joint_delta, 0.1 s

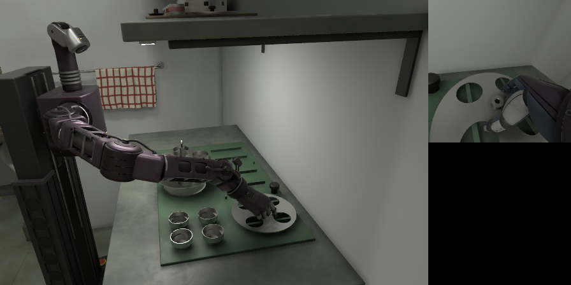R joints 87 49 -108 74 56 -36 94, 662 -281 874, 27 37 -89, 81 -59 0, 42, tips 12 2 105, 12 77 106, 6 36 59, -8 34 53, -17 33 48. Torso joints 622. Base. Camera 499 -1017 1424, 3 92 -39, 100 -4 -3

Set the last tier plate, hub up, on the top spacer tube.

R501503500504498498501486t500511501i500488501m500500497r500500499l501500498 B500500500
